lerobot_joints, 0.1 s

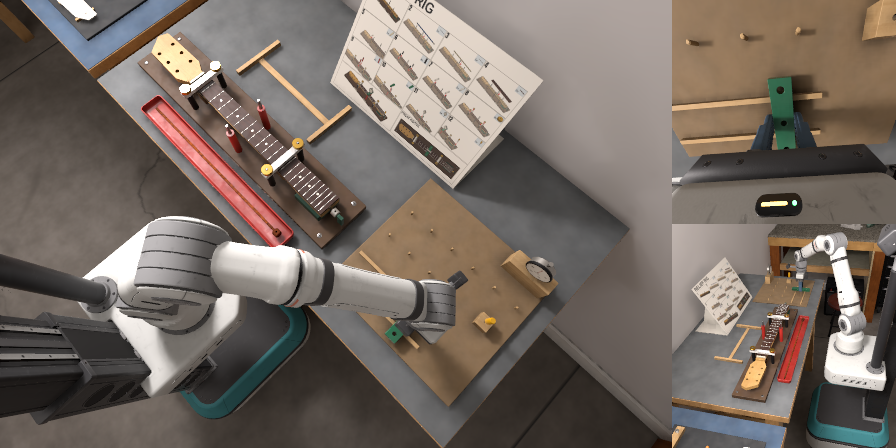R joints 50 25 98 0 57 -50, 403 -407 22, 0 0 -100, 0 -100 0, 27. Torso joints 355. Camera 251 -362 891, 20 23 -95, 72 -70 -2
{"j1.pos": 50.0, "j2.pos": 24.6, "j3.pos": 98.3, "j4.pos": 0.1, "j5.pos": 57.1, "j6.pos": -49.8, "grip.pos": 25, "t1.pos": 355.4}

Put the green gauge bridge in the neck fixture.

{"j1.pos": 49.9, "j2.pos": 23.9, "j3.pos": 98.1, "j4.pos": 0.1, "j5.pos": 58.0, "j6.pos": -49.7, "grip.pos": 0, "t1.pos": 355.4}
